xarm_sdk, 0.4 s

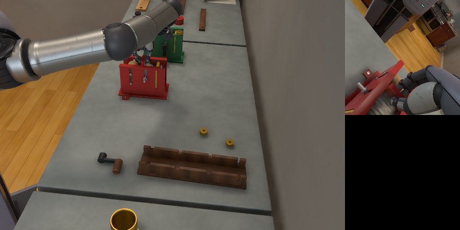R 495 -80 931, 5 -3 -100, -80 60 -5, 8, tips 13 31 105, 18 52 104, 4 51 103, -9 34 55. Base. Camera 33 -970 1515, 43 64 -64, 85 -53 4
arm.set_servo_cartesian([494.7, -79.7, 931.2, -177.0, 0.3, -126.6])
arm.set_gripper_position(79)
arm.move_thumb(12.9, 31.5, 104.6)
arm.move_index(18.2, 51.6, 104.2)
arm.move_middle(3.9, 51.5, 102.7)
arm.move_ring(-8.5, 33.9, 55.2)
base.move(0.0, 0.0, 0.0)

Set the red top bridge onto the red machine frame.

arm.set_servo_cartesian([494.9, -79.9, 930.7, -177.0, 0.3, -126.6])
arm.set_gripper_position(121)
arm.move_thumb(13.0, 28.5, 104.7)
arm.move_index(18.3, 54.3, 104.3)
arm.move_middle(3.9, 54.1, 102.8)
arm.move_ring(-8.5, 33.9, 54.7)
base.move(-0.3, 0.0, 0.0)
